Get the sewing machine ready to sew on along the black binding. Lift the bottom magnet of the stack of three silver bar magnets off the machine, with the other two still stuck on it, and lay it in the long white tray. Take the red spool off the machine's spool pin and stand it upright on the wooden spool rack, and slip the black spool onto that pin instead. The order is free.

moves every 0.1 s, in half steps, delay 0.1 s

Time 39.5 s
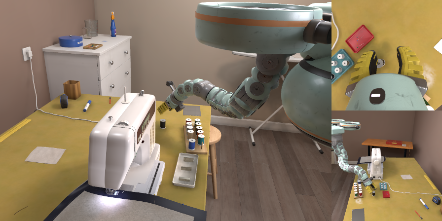C524 R508638565454575547571500570044e561601511

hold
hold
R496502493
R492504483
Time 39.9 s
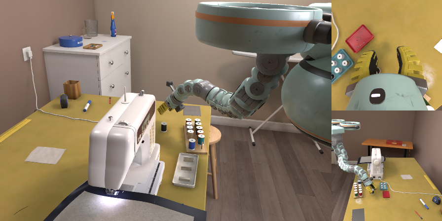C524 R508638565454575547571500570044e561602511

R485512470
R480520464500500500495
R483526470
R489530483
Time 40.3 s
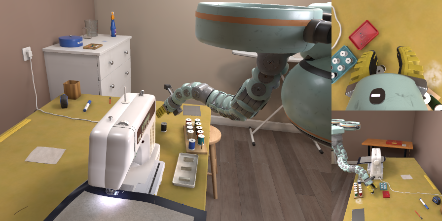C524 R505641559454575547571500570044e561603509

R496532496
R497534500
R499530501
R500524500
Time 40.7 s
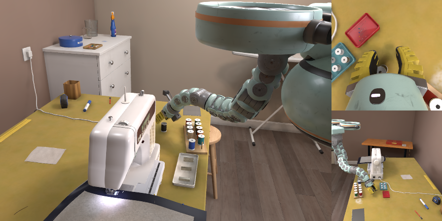C524 R504648558454576547571500570041e560607506

hold
R500504500
R501504499499502499477
hold
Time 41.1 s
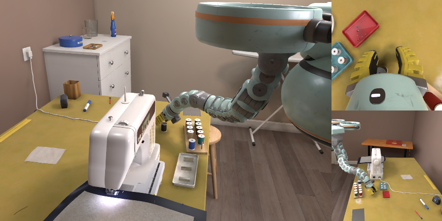C524 R504650558454575547571500570041e559608506

R501502499500500500500
hold
hold
hold
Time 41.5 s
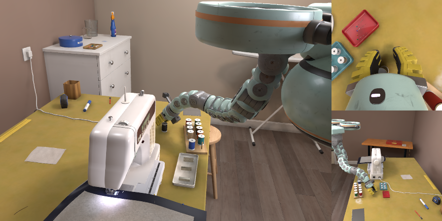C524 R504650558454575547571500570025e559608506

hold
hold
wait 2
R500488500
R500476500500500500523
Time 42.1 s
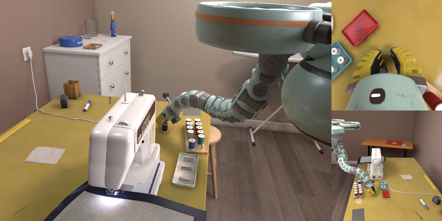C524 R504650558454575547571500570020e559608506

R502462496
R505456487500502500500
R514470468500508500500
R517484454500510500500e536488488
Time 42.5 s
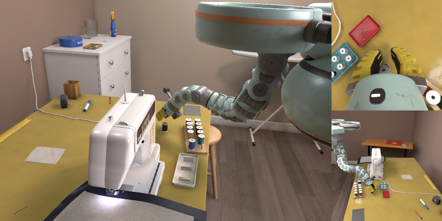C524 R505642556455575547572500569026e561605507

R518498455499508499500e533490488
R511498468500506500500e520494492
R505498485
hold
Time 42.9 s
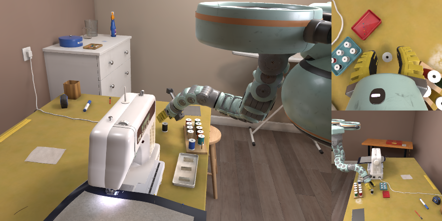C524 R508641548457575550576500565044e568604505

hold
hold
hold
hold
R497510506500500500495
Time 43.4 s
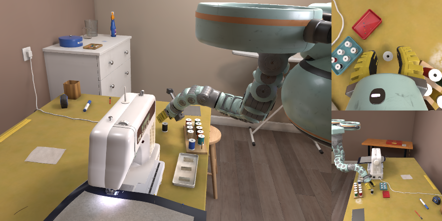C524 R508641548457575550576500565044e568604504

R494520508
R493532507
R494536503499500499500
R497534503
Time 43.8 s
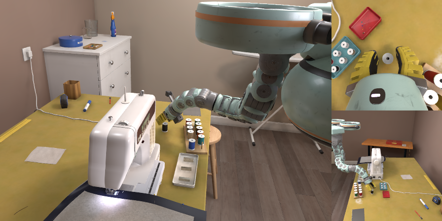C524 R507646549457575550576500565041e566605504

R497526503e494504497
R499514501501500501500e499498499
hold
R500500500
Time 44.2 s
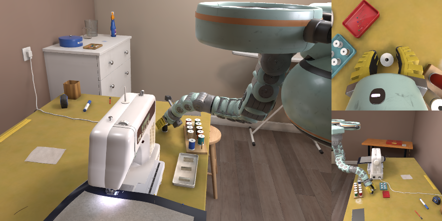C524 R507650550458575550576500565041e565607503

R499500499500500500477
hold
hold
hold
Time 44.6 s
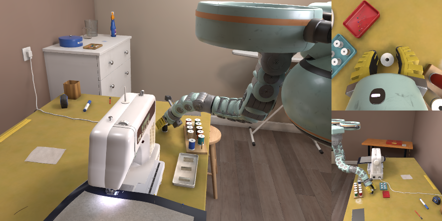C524 R507650549457575550576500565041e565607503

hold
hold
hold
hold
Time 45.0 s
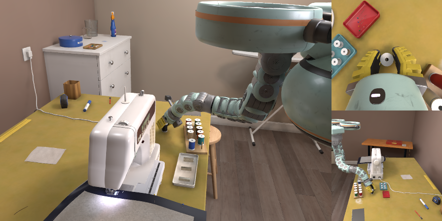C524 R507650549457575550576500565026e565606503

R500502500
hold
R500502500500500500493
hold
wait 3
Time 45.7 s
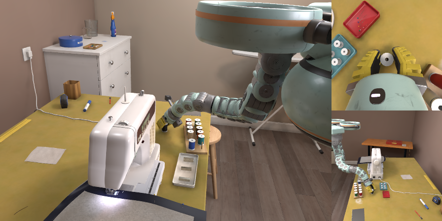C524 R507650549458575550576500565025e565606503

hold
hold
R500500500
R500490500e500490500
R500478500e500476500
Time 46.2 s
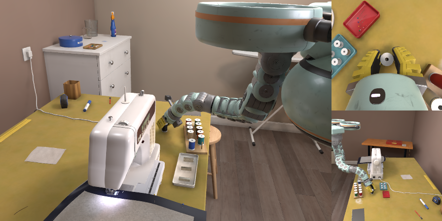C524 R507650549458575550576500565025e565606503

R499462501e500462500
R499454501e500456500
R500444500e503450503
R500448500e503452503
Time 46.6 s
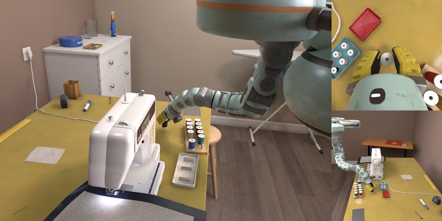C524 R507643549457575550576500565025e565600503

R500456500e501456501
R501462501e500460500
R500460500e500460500
R501460501e500460500
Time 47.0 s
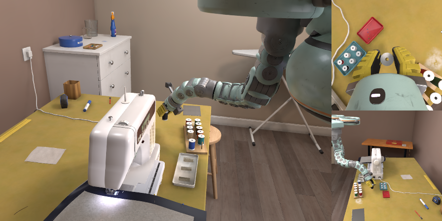C524 R507633549457575550576500565025e565590504

R500460500e500458500
R500462500e500460500
R500464500e500462500
R500462500e500462500
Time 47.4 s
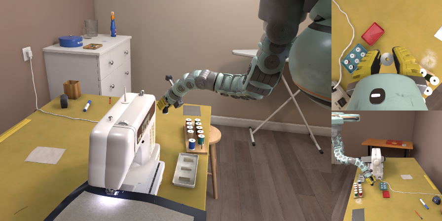C524 R507625549457575550576500565025e565582504

R500460500e500462500
R500460500e500462500
R501462501e500462500
R501462501e500460500
